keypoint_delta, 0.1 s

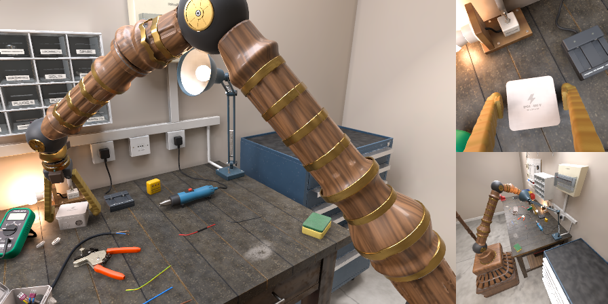R -512 505 866, -11 93 36, 95 0 30, 115. Camera 1401, 0 32 95, 100 0 0

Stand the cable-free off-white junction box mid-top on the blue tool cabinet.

R500500500524500508476500493
